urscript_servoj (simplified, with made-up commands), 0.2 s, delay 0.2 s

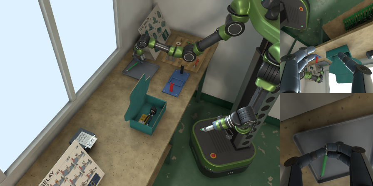R joints 26 35 70 -12 -74 -157, 639 -514 829, -6 9 -99, -66 74 11, 0, tips 0 -10 127, 12 7 130, -12 8 130. L joints 41 12 142 44 -109 -163, 424 329 1041, 21 -47 -85, 96 26 9, 59, tips 0 38 146, 12 -37 146, -12 -38 147. Torso joints 552. Base. Camera 972 1053 2243, -14 -65 -75, -98 21 0
right: servoj([0.4623, 0.6085, 1.2261, -0.2064, -1.2832, -2.7474])
right: rq_move(255)
right: set_thumb([0.000, -0.010, 0.127])
right: set_index([0.012, 0.007, 0.130])
right: set_middle([-0.012, 0.008, 0.130])
left: servoj([0.7160, 0.2059, 2.4794, 0.7723, -1.9078, -2.8434])
left: rq_move(136)
left: set_thumb([0.000, 0.038, 0.146])
left: set_index([0.012, -0.037, 0.146])
left: set_middle([-0.012, -0.038, 0.147])
set_torso([0.552])
set_base([0.000, 0.000, 0.0000])

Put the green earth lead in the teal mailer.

right: servoj([0.4250, 0.4804, 1.4376, -0.3483, -1.4414, -2.4836])
right: set_thumb([0.000, -0.005, 0.124])
right: set_index([0.012, 0.004, 0.129])
right: set_middle([-0.012, 0.004, 0.128])
left: rq_move(135)
left: set_thumb([0.000, 0.039, 0.146])
left: set_index([0.012, -0.037, 0.147])
